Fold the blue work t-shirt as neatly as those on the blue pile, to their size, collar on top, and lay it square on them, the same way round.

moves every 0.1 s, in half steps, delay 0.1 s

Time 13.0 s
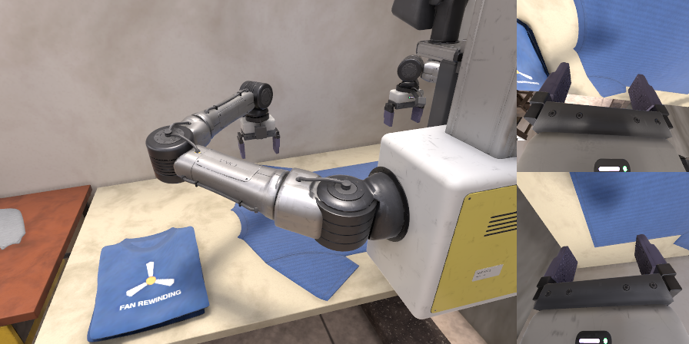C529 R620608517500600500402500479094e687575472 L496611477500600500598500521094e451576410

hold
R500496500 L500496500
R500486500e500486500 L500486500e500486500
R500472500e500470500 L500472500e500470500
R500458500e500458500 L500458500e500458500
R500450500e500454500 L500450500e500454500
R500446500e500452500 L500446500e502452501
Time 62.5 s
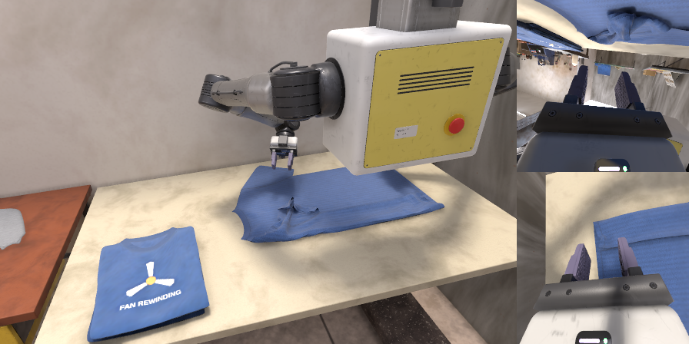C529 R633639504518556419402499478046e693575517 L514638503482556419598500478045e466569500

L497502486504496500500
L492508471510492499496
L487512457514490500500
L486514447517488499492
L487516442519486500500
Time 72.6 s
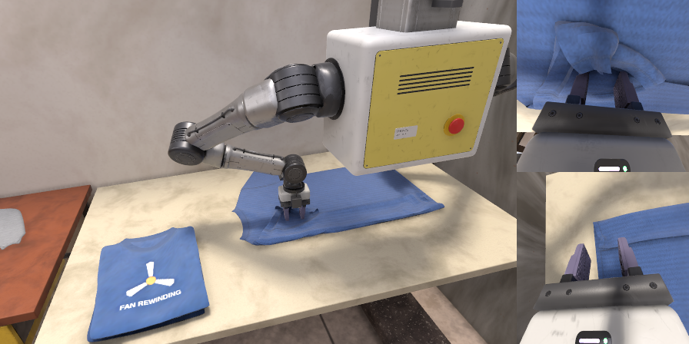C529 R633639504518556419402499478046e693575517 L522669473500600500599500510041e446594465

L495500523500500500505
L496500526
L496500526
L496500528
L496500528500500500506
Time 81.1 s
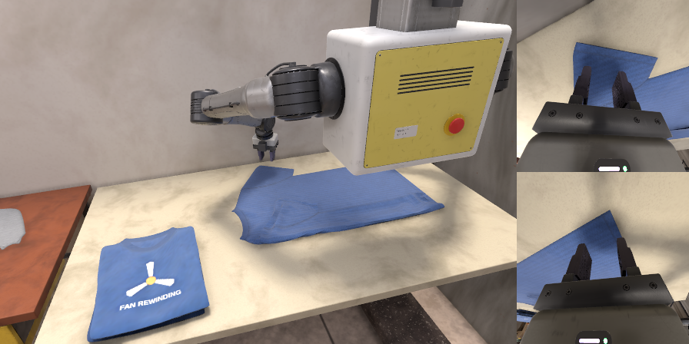C529 R623656561501600501600499495043e684566527 L502657560506598517594500467034e458577490

R497514512497474501500 L497504508503502499500
R498512511498474499500e484496511 L497504508503502499500
R499510513500474500500e484496511 L497504508503502499500
R497508512500476500500e490502505 L499504506503502499500
R499506506500486500500 L501502503
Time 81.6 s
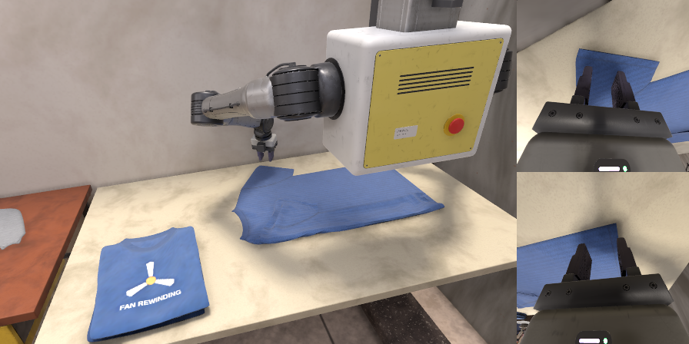C529 R623659564500600500599500517043e681566529 L502658562507598519594500465034e459578490

hold
R500502500500500500500
hold
L499500502
R500504500 L499504506
R499512502 L498510511
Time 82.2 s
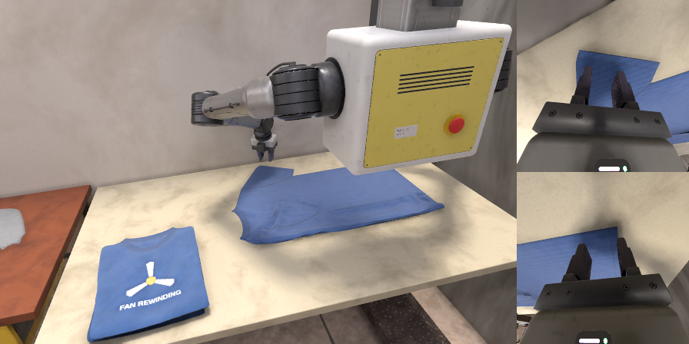C529 R622660564500600500598500521043e680567529 L502659562507598520594500465034e459578491

R498520503 L497518517
R495526504 L494524520497498501500
R496530502 L494530520
R496532502500498500500 L497532517497498501500e527514517
R497530501 L497532512
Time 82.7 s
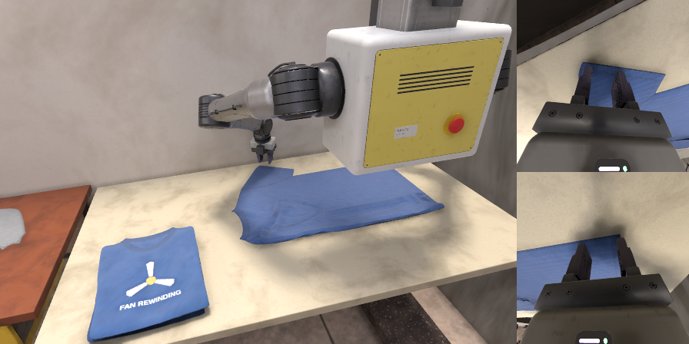C529 R622666565500600500598500521043e677571530 L501665567506598518594500466034e465582494

R497528501 L496528510497500501500
R499520502 L498522503
R500514500 L501516503
R500508500 L499508502
hold
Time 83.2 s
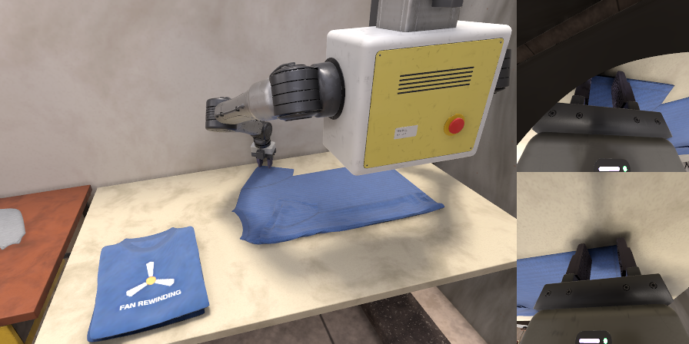C529 R621671565500600500598500522043e675575530 L500670568506598517594500466034e468585495

hold
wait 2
L500502500
R500502500 L500504500
R500504500 L502506501
L502506501
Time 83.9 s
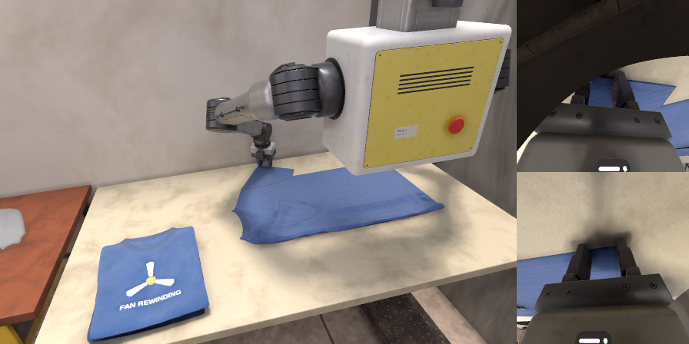C529 R621671565500600500598500522043e675575530 L500671568506598517594500466034e468585495

R500504500
L501506498
hold
R501504498
R499504497500500500494 L501506498500498500496
R497504498
R495504497500500500490 L501506498500500500491
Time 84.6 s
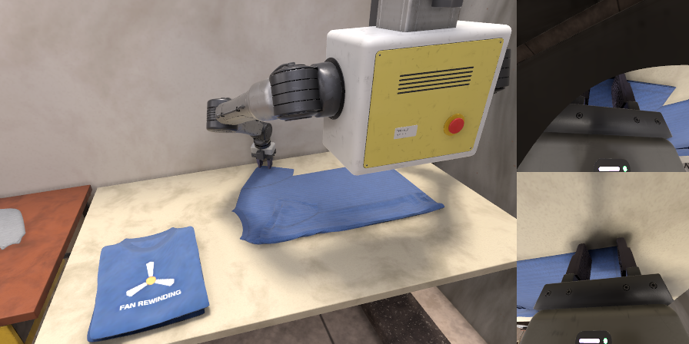C529 R621672565501600500598499522043e674575530 L500671569506598516594500467034e469586495

R495506497
R493506496499500502490
R493506496499500502493 L499506497500500500497
R493506496500500500490 L499506497500500500494
R493506496
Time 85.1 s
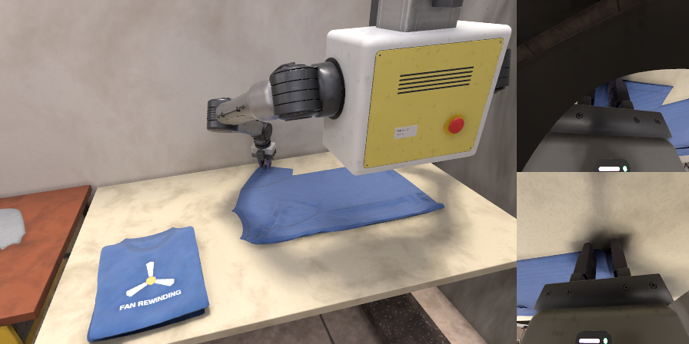C529 R619672565501600500598500522021e673575530 L500671569506598516594500466019e469586495

R493506496502500501496 L499506497500500500497
R493506496
R493506496500500500495 L499506497500500500496
R492506495
R492506495499500502494 L499506497500500500494
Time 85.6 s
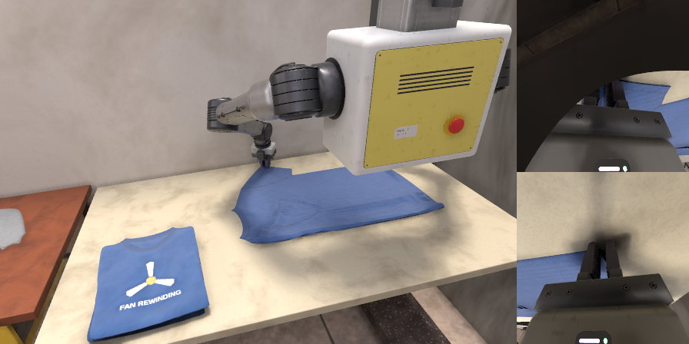C529 R618672565501600500598499522012e673575531 L500671569506598516594500466013e469586495

R490506494499500502494 L499506497500500500494
R492508495
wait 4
R498506496
hold
R498508496502500501500
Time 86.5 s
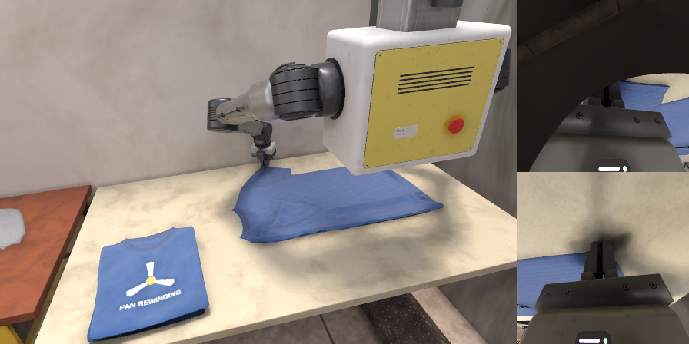C529 R617672565501600499598500522005e672576531 L500671569506599516594500466004e469586495

hold
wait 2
R500508496
R500504496503500502500 L500502496502498501500
R499500494510500504500 L500496493
R500494493516500505500 L499488490504496500500
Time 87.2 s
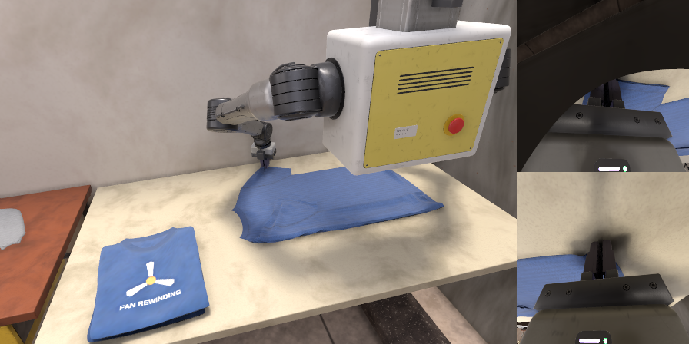C529 R617671564499600503598500522005e673576531 L500671568506598517594500467004e468585495

R501490494520500506500 L499480490506494499500
R500486496520502506500 L499478490504494498500
R500486496520502506500 L502476489503494499500
R500484496520500506500 L501474487503494499500
R503484492521500504500 L502474485504494498500
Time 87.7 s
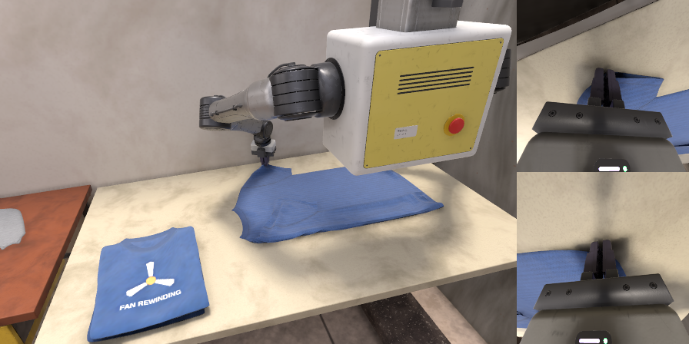C529 R617668563495598518598501521005e678574528 L500665566505598520596501471004e464583493

R503484492521500504500 L502472482506492499500
R503484492521500504500 L503470480506492499500
R504484490522500507500 L502466478506492499500
R502482489522500507500 L503464476506490499500
R503482488523500505500 L504460472507488497500e471476482
